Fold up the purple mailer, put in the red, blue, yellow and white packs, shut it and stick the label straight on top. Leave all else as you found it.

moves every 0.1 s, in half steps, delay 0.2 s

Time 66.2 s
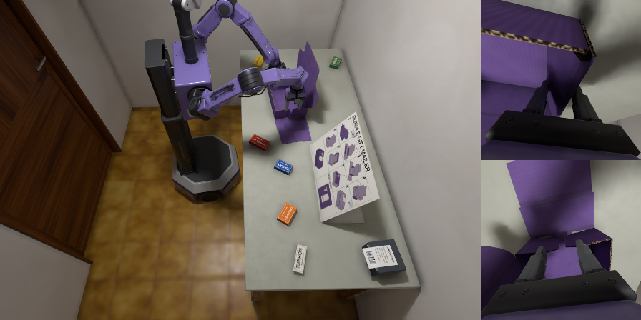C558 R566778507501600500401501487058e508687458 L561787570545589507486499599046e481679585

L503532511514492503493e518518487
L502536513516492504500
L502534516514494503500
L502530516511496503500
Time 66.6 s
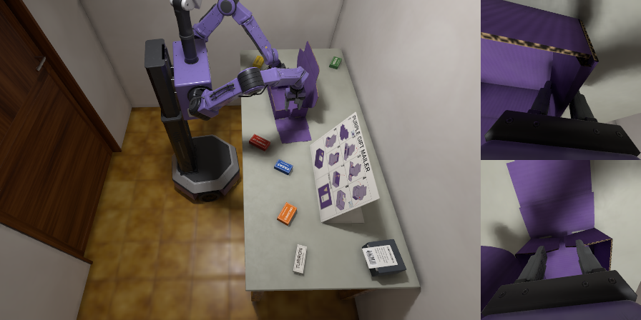C558 R566778506501600500401501487058e508687458 L561789570544589513483494598037e483681586

L503524517509498503463
hold
hold
L504518507
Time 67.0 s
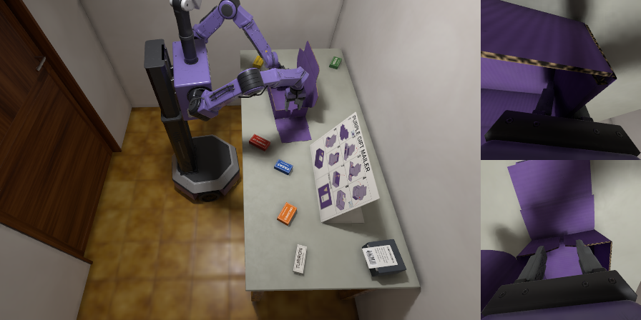C558 R566778506501600500401501487059e508687458 L561791571545588515483492598016e484681584

hold
hold
R503524497 L504518507507494504500
L504520504503496503500
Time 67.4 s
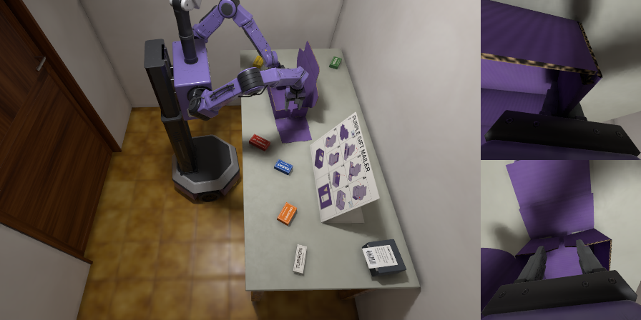C558 R566778506501600500401501487059e508687458 L561791571545588513484493599015e483681585

L504522501497500503506
L504524501493502502500
L506528500492504500500
L504530501
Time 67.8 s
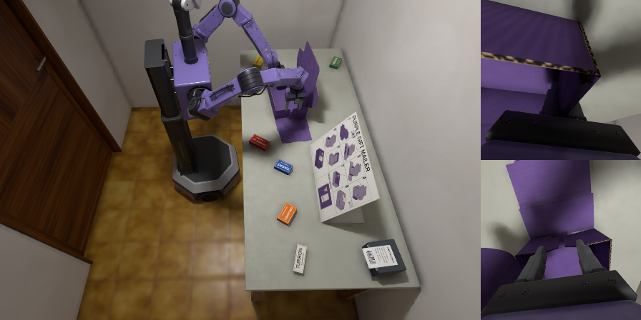C558 R566778506501600500401501487058e508687458 L561791571545589510485496599015e484681587

L504530504
L504528504
L504528504
hold
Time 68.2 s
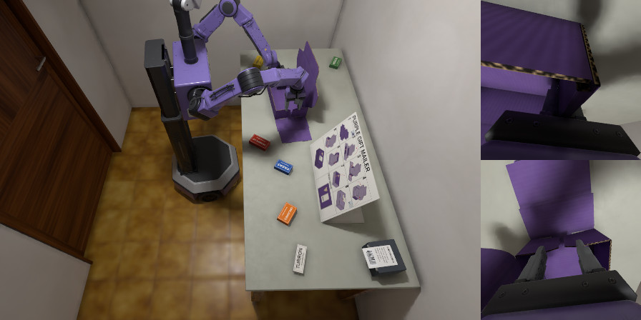C558 R566778506501600500401501487058e508687458 L561792570545589506487500599014e484682588

hold
L504526504500500500500
L504524504
L504520504
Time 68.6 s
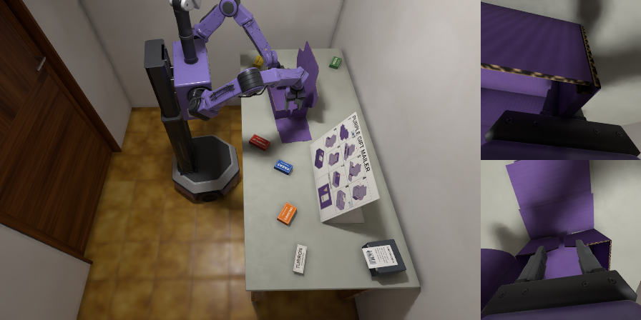C558 R566778506501600500401501487058e508687458 L561793571545589506487500599014e485682589

L504514504
hold
L504514504500502500500
hold
hold
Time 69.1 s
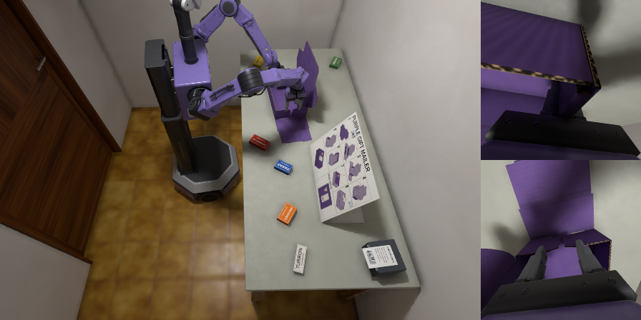C558 R566778506501600500401501487058e508687458 L561793570544589506487500599014e484682589

hold
R506498491499508501460
R507476482499516501460 L506514503500502500504
R510468473499526501460
R512468467500532500478
R514482460500540500500
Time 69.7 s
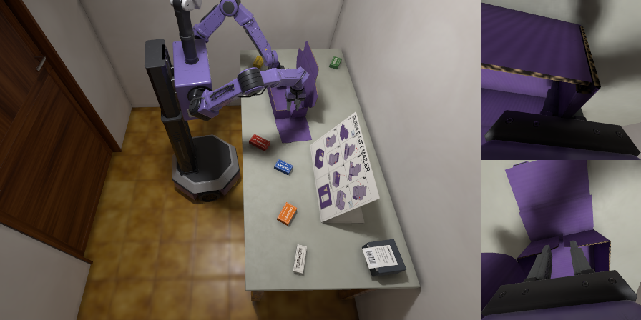C558 R566775504500600500400500495013e506685457 L561793571544589506487500599013e484682590

R516494455500544500500
R515500453500546500500
R515502453499546501500
R515502453499546501500
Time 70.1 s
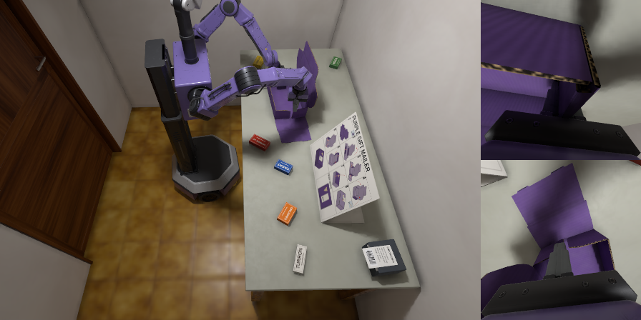C558 R568772497500600500401500516000e504683455 L561793571544590506487500599013e484682590

R516502452499546501500
R515504450500546500500e496498484
R515504450500544500500
R512510450500544500500
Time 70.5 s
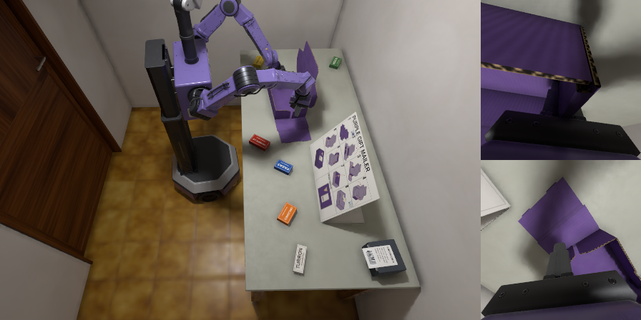C558 R570772489500600500409500542000e503682454 L561793571544590506487500599013e484682590

R512514448500546500500
R508522446500546500500
R506528445500546500500
R505536443499546501500
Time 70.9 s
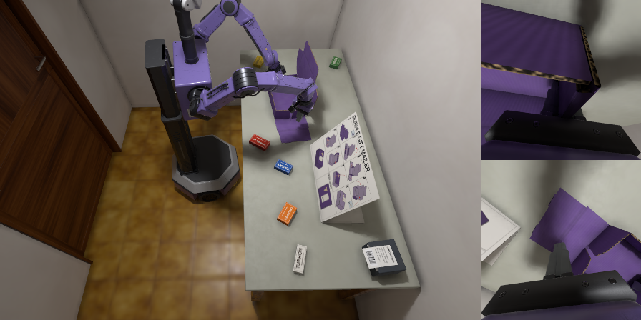C558 R572774479500600500427500568000e502682451 L561793571544590505487500599013e485682590

R506538442499546501500
R506540442499546501500
R506540442500544500500
R504544448500542500500
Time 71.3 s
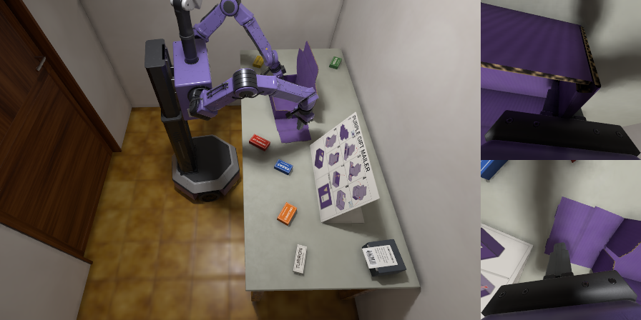C558 R572780469500600500448500585000e503683450 L561793571544590505487500599013e485682590

R504548453500540500500
R504556467500536500500
R503562480500530500500
R501560496
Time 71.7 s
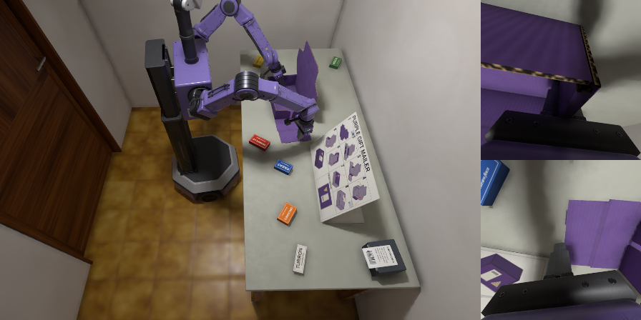C558 R573788460500600500470500595000e505685449 L561793571544590505487500599013e485682590

R502552507
R500534514499502499500
R500518520
R499508521
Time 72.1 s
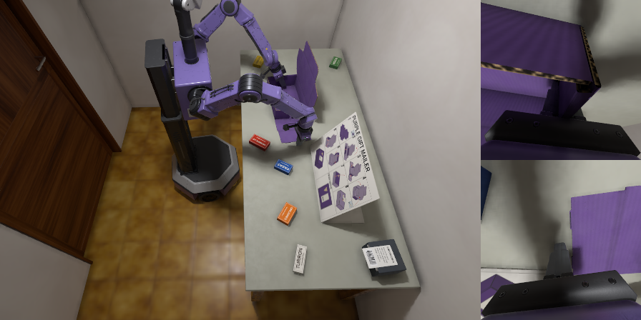C558 R573796460500600500478500597000e508689451 L561793571544590505487500599013e485682590

R499510524
R499510521501500501500
L504512501500500497500
hold
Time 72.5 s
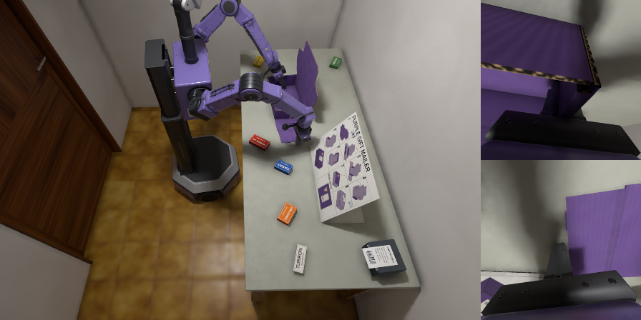C558 R572796462501600499478501597000e509688453 L561793571544590506487500599013e485682590

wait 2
R499508510
R499508510501502499500
R499504510504502487500
R499502510505502474500 L506512503
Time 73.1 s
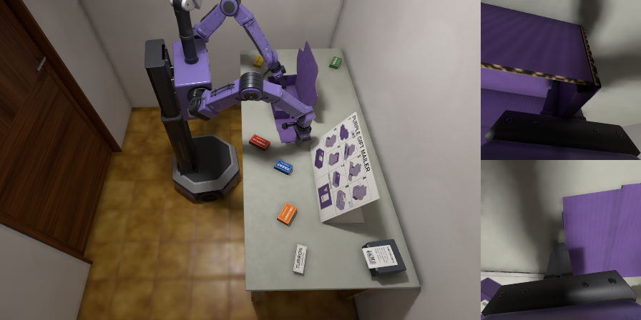C558 R572796463501600499478501598000e508688453 L561793571544590506487500599013e485682590

R499500510508502466500
R500500511508504463500
R500498511508510466500
R499496513512516470500
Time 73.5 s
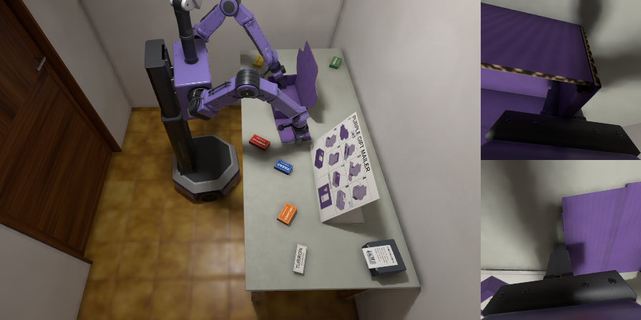C558 R572796463522598502481502598000e504683453 L560793571544590506487500599013e485682591

R499494510518520481500
R499488510528520491500
R500480511537510500500
R499470516542498505500 L506512497
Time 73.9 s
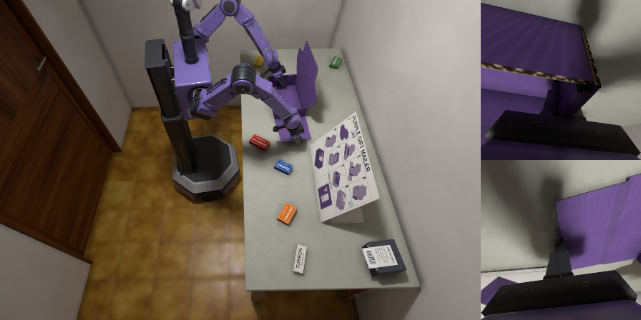C558 R572794464533594509492493599000e500680451 L561793571544590505488500599013e484682591

R499462524544488507500
R499454535543486508500e465552382
R499452547528488511500
R497456558516490515500 L506512497
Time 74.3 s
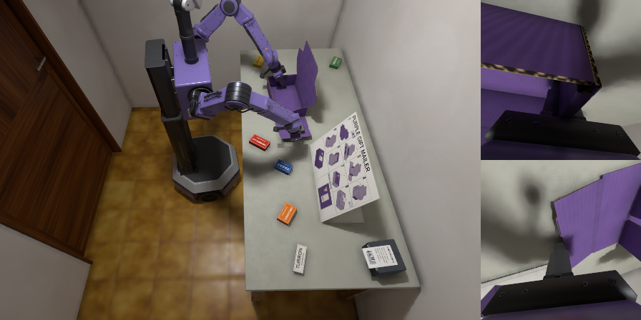C558 R571787467528590533488469594000e494685430 L561793571544590506487500599013e484682591

R494480569512482517500
R492506576513476518500
R494522561513480521500
R496518544510488524500
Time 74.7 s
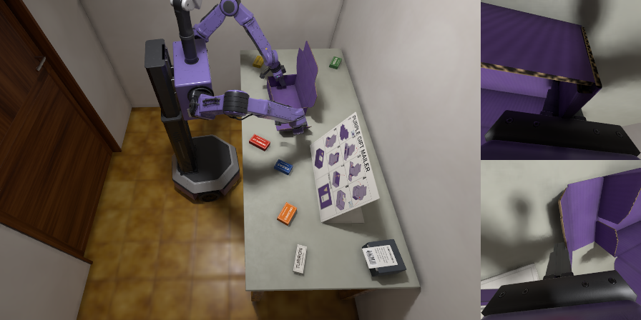C558 R570784476518590540483462591000e496688428 L561793571544590506487500599013e484682590

R496502538505494524500
R498484542502498521520 L504512499
R498468542
R498464542499500507540
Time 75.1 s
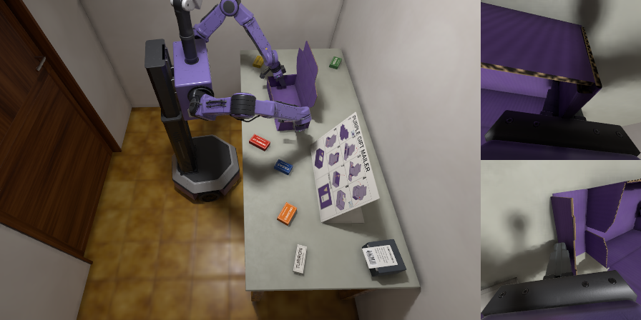C558 R569783484502590544485457589020e501691432 L561793571544590506487500599013e484682590

R498466545496500501500
R496472550493500499516
R495482562487500490500
R495490574483502483487
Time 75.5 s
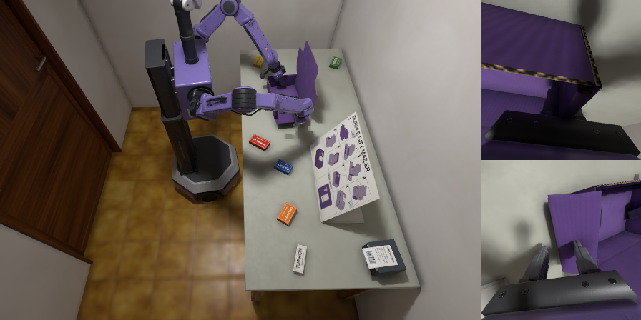C558 R568778492501591542485459590065e501688437 L561793571544590506487500599013e484682591

R494498578480504475500
R494504575477504469491
R499518564473506468500
R503530551471508469497
